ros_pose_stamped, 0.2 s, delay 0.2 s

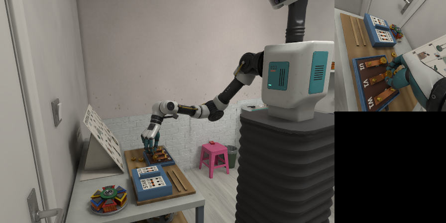R 468 -364 62, 0 0 -100, 84 55 0, 18, tips 14 31 124, 24 64 126, 6 64 125, -10 40 59, -21 39 53. Base. Camera 832 555 493, -43 -88 -23, -90 44 -3
pose: {position: {x: 0.4681, y: -0.3641, z: 0.0623}, orientation: {x: -0.476, y: -0.880, z: 0.000, w: 0.001}}
gripper: {position: 0.0175}
thumb: {thumb_x: 0.0144, thumb_y: 0.0314, thumb_z: 0.1236}
index: {index_x: 0.0236, index_y: 0.0640, index_z: 0.1256}
middle: {middle_x: 0.0057, middle_y: 0.0639, middle_z: 0.1251}
ring: {ring_x: -0.0096, ring_y: 0.0400, ring_z: 0.0590}
little: {little_x: -0.0211, little_y: 0.0395, little_z: 0.0533}
base: {forward: 0.0000, left: 0.0000, turn_left: 0.000}

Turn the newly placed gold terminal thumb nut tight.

pose: {position: {x: 0.4684, y: -0.3628, z: 0.0624}, orientation: {x: -0.801, y: -0.598, z: -0.002, w: -0.001}}
gripper: {position: 0.0025}
thumb: {thumb_x: 0.0162, thumb_y: 0.0393, thumb_z: 0.1211}
index: {index_x: 0.0225, index_y: 0.0576, index_z: 0.1234}
middle: {middle_x: 0.0057, middle_y: 0.0578, middle_z: 0.1231}
ring: {ring_x: -0.0105, ring_y: 0.0416, ring_z: 0.0560}
little: {little_x: -0.0212, little_y: 0.0408, little_z: 0.0516}
base: {forward: 0.0000, left: 0.0002, turn_left: 0.000}
